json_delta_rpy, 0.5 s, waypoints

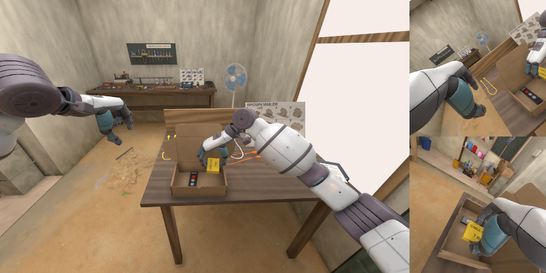R 729 -37 957, 0 0 -100, 11 99 0, 50, tips 21 21 153, 30 91 154, 6 92 154. L 657 274 1165, 25 -4 -97, -95 16 -25, 31, tips 21 -23 153, 21 -93 155, 9 -54 93. Base. Head 0 31. Camera 227 0 1412, 85 0 -52, 0 -100 0

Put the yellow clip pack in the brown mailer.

{"right": {"position": {"x": 14.7, "y": 26.3, "z": -24.0}, "rotation": {"roll": -0.5, "pitch": 0.0, "yaw": 0.0}, "grip": 0.30, "thumb": {"thumb_x": 0.4, "thumb_y": 12.5, "thumb_z": -2.2}, "index": {"index_x": -0.1, "index_y": -7.5, "index_z": -1.1}, "middle": {"middle_x": 0.1, "middle_y": -4.5, "middle_z": -1.0}}, "left": {"position": {"x": 0.0, "y": 0.1, "z": 0.0}, "thumb": {"thumb_x": 0.0, "thumb_y": -0.2, "thumb_z": 0.0}, "index": {"index_x": -0.3, "index_y": 0.4, "index_z": -0.1}, "middle": {"middle_x": 0.0, "middle_y": 0.0, "middle_z": 0.1}}, "base": {"forward": 0.1, "left": -0.1, "turn_left": 0.0}}
